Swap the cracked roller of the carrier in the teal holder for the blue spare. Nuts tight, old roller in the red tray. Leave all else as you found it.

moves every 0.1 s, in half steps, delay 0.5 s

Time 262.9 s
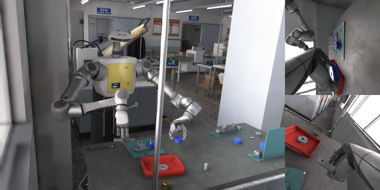C515 R483639535500600500512500401016t516532634i526565635m507565636r489546560e393609556 L553650565492565424600504493033t513485634i517421635m507452568r489454560e576628684

L389498501502530501500t502482498
L404500500500526500500t502482498
L427506500500520500500t502482498
L460514503499512502500t502482498
L485518503t502482498
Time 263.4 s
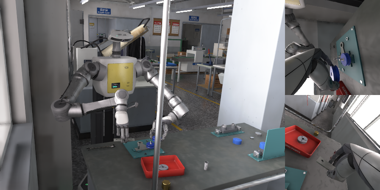C515 R483639535500600500512500401016t516532634i526565635m507565636r489546560e393609556 L525650565473564428595503467033t513485634i517421635m507452568r489454560e570629676

L499514504t502482498
L500504503500500500500t502482498
L500500503t502482498
Lt502482498
Lt502482498
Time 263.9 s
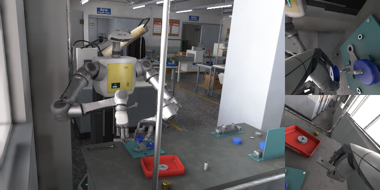C515 R483639535500600500512500401016t516532634i526565635m507565636r489546560e393609556 L503652565459564436586504449033t513485634i517421635m507452568r489454560e562630666

Lt502482498
Lt502482498
hold
hold
hold
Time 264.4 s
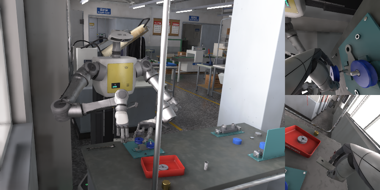C515 R483639535500600500512500401016t516532634i526565635m507565636r489546560e393609556 L503654565458564436586504449033t513485634i517421635m507452568r489454560e562631666

L503498502
L503500502
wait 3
L499498504
L496500505500498500500
L496504505
L498508503
L500512503
L500516503
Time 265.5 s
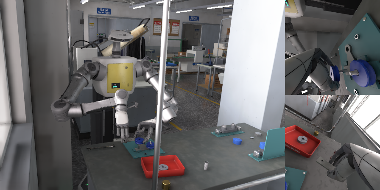C515 R483639535500600500512500401016t516532634i526565635m507565636r489546560e393609556 L503654565458564436586504449033t513485634i517421635m507452568r489454560e562631666

L500514503
L499510504
hold
hold
hold
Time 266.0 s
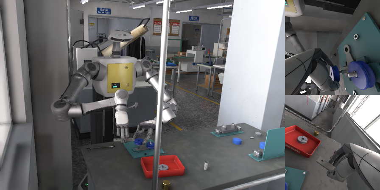C515 R483639535500600500512500401016t516532634i526565635m507565636r489546560e393609556 L503656565459564435586504449033t513485634i517421635m507452568r489454560e561632667

L502500501
L502504501
L500508503
L499510504
L500510503
L500510503
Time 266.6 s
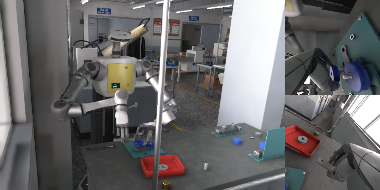C515 R483639535500600500512500401016t516532634i526565635m507565636r489546560e393609556 L502659565459564435586504449033t513485634i517421635m507452568r489454560e561633667

L500508503
L500508503
L500508503
L500510503
L500508503
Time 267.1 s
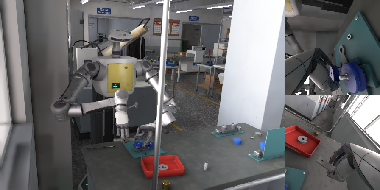C515 R483639535500600500512500401016t516532634i526565635m507565636r489546560e393609556 L502661565459564435586504449033t513485634i517421635m507452568r489454560e560633667

hold
hold
hold
Lt501491499i501509498
Lt500499500i500500501
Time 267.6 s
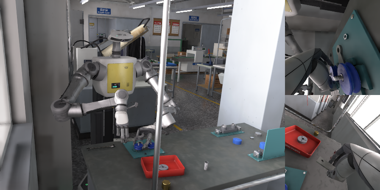C515 R483639535500600500512500401016t516532634i526565635m507565636r489546560e393609556 L502664565459564435586504449033t513485634i517421635m507452568r489454560e559634668

L500496503t500501500i500499500
hold
Lt500501500i500500499
Lt500501500i500499500
Lt499505500i500495500m500500501r500500501
Lt499507500i500489500m500501506r500502505
Lt499504500i500491500r500503507
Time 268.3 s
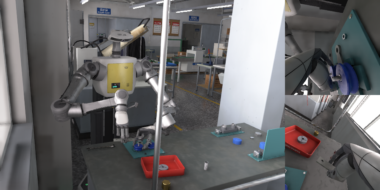C515 R483639535500600500512500401016t516532634i526565635m507565636r489546560e393609556 L502664565459564435586504449035t512487634i516419636m507452568r489454560e559634668

Lt500500499m500500507r500503507
Lt501497500m500500506r500501506
Lm500500505
L500490503m500500503
L500478503r500500501
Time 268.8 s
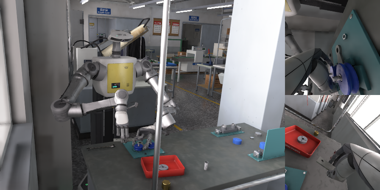C515 R483639535500600500512500401016t516532634i526565635m507565636r489546560e393609556 L502664565459564435586504449042t512492634i516414635m507452570r489454562e559634668

L500462503m500500501
L500442503
L518428503500496500500
L548424504500492500500
R506498509 L578434507500486500500
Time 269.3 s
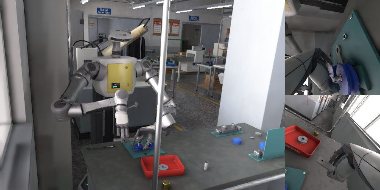C515 R483639535500600500512500401016t516532634i526565635m507565636r489546560e393609556 L503663565459564435586504450043t512490634i516409635m507453579r489457570e560634668

R517502521500496500500 L600454508499482502500
R529506535500490500500e524506498 L610470508499478502500
R538510546500486500500e533508500 L614476506500478500500e542476534
R546512555500484500500e543516503 L614474506500478500500
R556514565500482500500e554520506 L614474506500478500500
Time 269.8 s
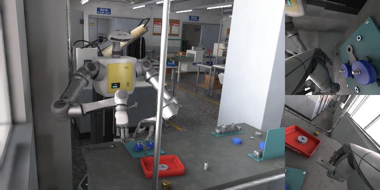C515 R483639535500600500512500401016t516532634i526565635m507565636r489546560e393610556 L509647565462565434588504453043t512490634i516409635m507453580r489457571e567628669

R559516570500480500500e558520506 L612476508500478500500
R561516572500480500500e558520509 L612476508498478499500
R559516570501480498500e560518510 L601478506498480499500
R559516570501480498500 L582480505500482500500
R548524559501482498500 L559484502500488500500
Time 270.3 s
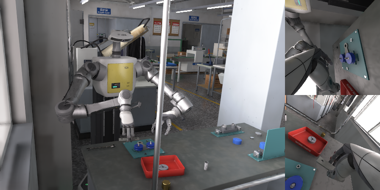C515 R492642545500600500522500403016t516532634i526565635m507565636r489546560e402613557 L539640566475564428596505471043t512490634i516409635m507453580r489457571e578622678

R531536539500488500500 L537488501500492497500
R513538520500494500500 L519494502
R504530508 L506498502500498500500
R499518502 L499498502
R497508500
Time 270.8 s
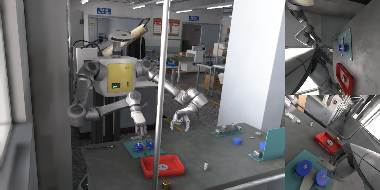C515 R509647563500600500540500408016t516532634i526565635m507565636r489546560e417618560 L565634567488564424599505488043t512490634i516409635m507453580r489457571e583617683

hold
hold
hold
hold
hold
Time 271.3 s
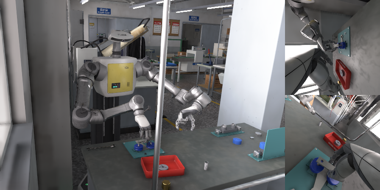C515 R512655567500600500543500410016t516532634i526565635m507565636r489546560e418622562 L569634567490564424599505491043t512490634i516409635m507453580r489457571e584617684

hold
L494498501
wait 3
R499500502
R500504503500502500500
R500508503
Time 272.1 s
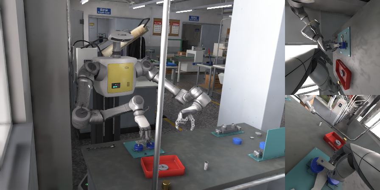C515 R512655567500600500543500410016t516532634i526565635m507565636r489546560e418622562 L569634567490564424599504491043t512490634i516409635m507453580r489457571e584617684

R499510502500502500500
R499510502
R499508502
R499508502
R499508502
R499510502
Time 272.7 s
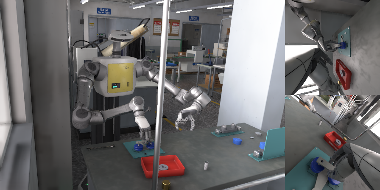C515 R512657567500600500542500409016t516532634i526565635m507565636r489546560e418623563 L569634567490564424599504491043t512490634i516409635m507453580r489457571e584617684

R497510500e498498499
R497506500e500496497
hold
hold
Rt502516495i498493498m500491496
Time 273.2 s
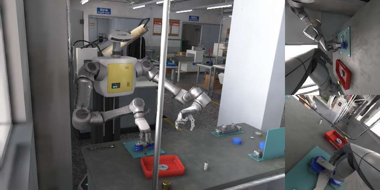C515 R512659567500600500542500409016t516532634i526565635m507565636r489546560e418624564 L569634567490564424599504491043t512490634i516409635m507453580r489457571e584617684

Rt501505499i499498500m500497499
Rt500499500i501500500m500501500
Ri501500500
Ri500501500m500501500
Rt500499500m500501500
Rt500497500i500503500m500503500
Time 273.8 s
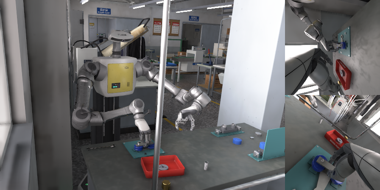C515 R512660567500600500542500409017t515532634i525565635m507565636r489546560e417623563 L569634567490564424599504491043t512490634i516409635m507453580r489457571e584617684

Rt499494499i500507499m500508499r500499503
Rt499493500i500510500m500510500r500498506
Rt499496500r500498508
Rt500499500m500503500r500498507
Rr500499505
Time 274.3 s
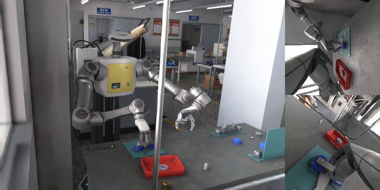C515 R512660567500600500542500409021t515529634i526567636m507567636r489546560e417623563 L569634567490564424599504491043t512490634i516409635m507453580r489457571e584617684

hold
R499496502
R499494502
R499488502
R498480503500498500500
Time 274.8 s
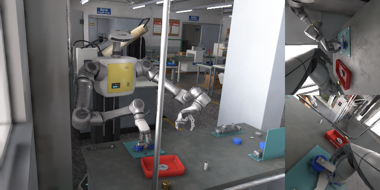C515 R512660567500600500542500409037t514524634i526577636m507577636r489543570e417623563 L569634567490564424599504491043t512490634i516409635m507453580r489457571e584617684

R498468506500490500500
R500462513500476500500
R505472524500450500500
R505486536500426500500e460456470
R507494543501414498500e456450469
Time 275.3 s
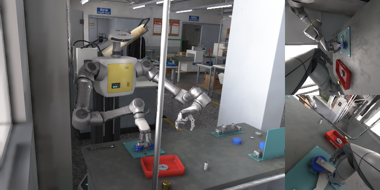C515 R512658567500600500542500409037t514524634i526577636m507577635r489543571e418623563 L569634567490564424599504491043t512490634i516409635m507453580r489457571e584617684

R506494545503410500500e460446470
R506496545503412500500e471446473
R508496546501410498500e483440472
R508496546503410500500
R507494543503412500500
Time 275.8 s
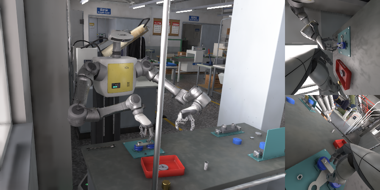C515 R514653574499600499580500440037t514524634i526577636m507577635r489543571e411614557 L569634567490564424599505491043t512490634i516409635m507453580r489457571e584617684

R505494536504426498500 L499498502
R504496528504442498500
R501498521503460500500
R502496514502476501500
R500498507502488501500
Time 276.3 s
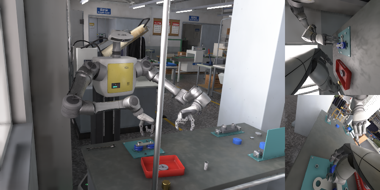C515 R516652586499600499599501516037t514524634i526577636m507577635r489543571e409597550 L569634567490564424599504491043t512490634i516409635m507453580r489457571e584617684

hold
hold
hold
Re499516504
Re493546512
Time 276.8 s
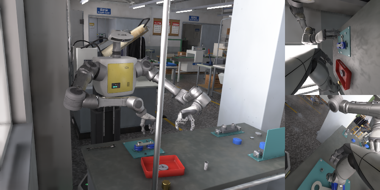C515 R517651590500600500588500548037t514524634i526577636m507577635r489543571e414588547 L569634567490564424599504491043t512490634i516409635m507453580r489457571e584617684

R499500504e490574523
R498500503e490586530
Re493588535
Re498586539
Re503560530
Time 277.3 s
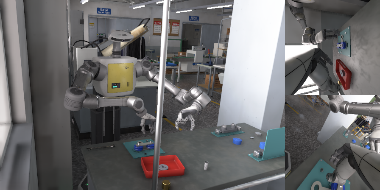C515 R517651590500600500588500548037t514524634i526577636m507577635r489543571e413592548 L569634567490564424599504491043t512490634i516409635m507453580r489457571e584617684

hold
hold
hold
Rt499497501i499505501m500497498
Rt498488502i497515502m499483487
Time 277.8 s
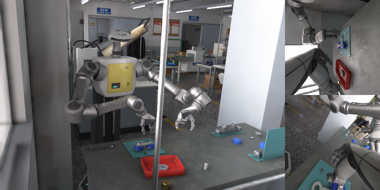C515 R517652590500600501588500548037t514524634i526577636m507577635r489543571e411613556 L569634567490564424599504491043t512490634i516409635m507453580r489457571e584617684

Rt496478501i494524501m499473469
Rt496474499i493524499m500477458
Rt497478497i494519496m501488465
hold
Rm500498492
Rm500500494
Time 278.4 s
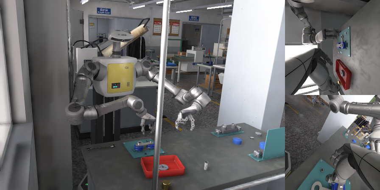C515 R517652590500600500588500548048t512512636i523593638m505559620r489543571e412613557 L569634567490564424599504491043t512490634i516409635m507453580r489457571e584617684

hold
hold
hold
hold
hold
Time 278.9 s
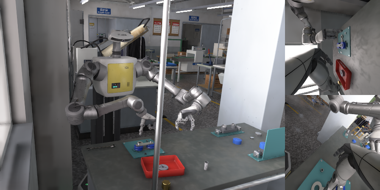C515 R517652590500600500588500548073t509490633i517612634m506546582r489543571e412613557 L569634567490564424599504491043t512490634i516409635m507453580r489457571e584617684

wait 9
R498502503t500503501i499495502
R496508505t501507501i499490502
R496512505500498500500t502510501i500487501
R496516505t502510500i500489500
R496516505500498500500t501509500i500491498
R495516506498498499500t502509498i500491495
R497516508498498499500t502510494i500491491
R497518508500498500500t502510491i500491490
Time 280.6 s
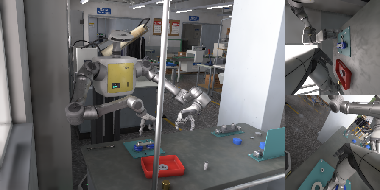C515 R517653591500600500588500548064t509495634i516604636m506547580r489543571e411614557 L569634567490564424599504491043t512490634i516409635m507453580r489457571e584617684

R496518505500498500500t502510490i500491493
R496516505500498500500t502510494i501491497
R496516505t502509497i501490500
R496516505500498500500t501507499i501489500
R498518503i501493500
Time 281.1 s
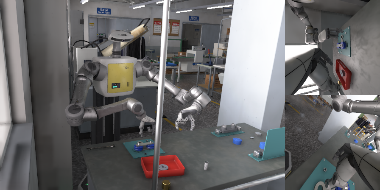C515 R516658592500600500587500550038t513512630i516587628m506547580r489543571e411617559 L569634567490564424599504491043t512490634i516409635m507453580r489457571e584617684

R498518503t501503500i501495500
R498518503t501505500i501496500
R499516502i500497500
R499514502t501505500
R499512502t501505500
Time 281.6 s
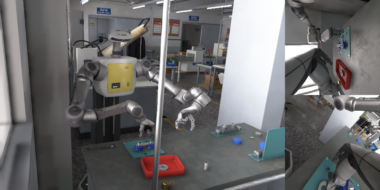C515 R516662593500600500586500551019t515524622i517573624m506547580r489543571e410618560 L569634567490564424599504491043t512490634i516409635m507453580r489457571e584617684

R499508502t500501500i500499499
Rt500503499i501495498m500500499
R497500500t500501500i500499500m500500501
Rt500502500i500499500m500500501
Rt500505499i500496498m500500498r500501498
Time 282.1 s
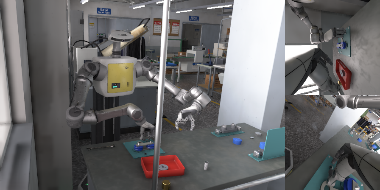C515 R516667593500600500586500551009t517532622i518567624m506547580r489543571e410621561 L569634567490564424599504491043t512490634i516409635m507453580r489457571e584617684

Rt500501500i500501500m500501500r500500501
Rr500500501
hold
Rm500500501
hold
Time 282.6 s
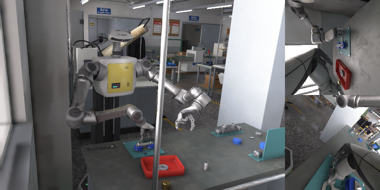C515 R516668593500600500586500551003t517536622i519564623m507546579r489543570e410621561 L569634567490564424599504491043t512490634i516409635m507453580r489457571e584617684

Rt500501500i500499500
Rt501504500i500496500
hold
Rt500504500i500495500
Rt500504500i500495500
Rt500500501i500499499
R499500502t500503499i501497498m500500499r500500499
Rt500504498i501496497m500500496r500500497
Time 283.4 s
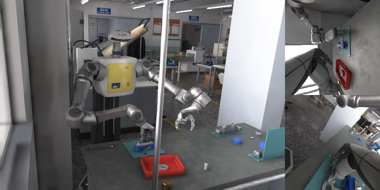C515 R516668593500600500586500551001t518538622i519564624m507547580r489543571e410621561 L569634567490564424599504491043t512490634i516409635m507453580r489457571e584617684

Rt501505498i501495498
Rm500500497r500500497
Rt501506498i501494498m500500497r500500497
Rm500500497r500500497
hold
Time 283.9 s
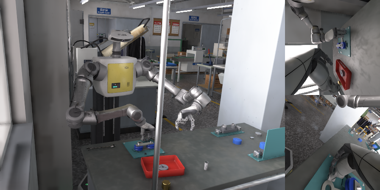C515 R516668593500600500586500551000t518539622i519562623m507547580r489543571e410621561 L569634567490564424599504491043t512490634i516409635m507453580r489457571e584617684

Rm500500497r500501497
hold
Rm500500497r500501497
Rm500500497r500501497
hold
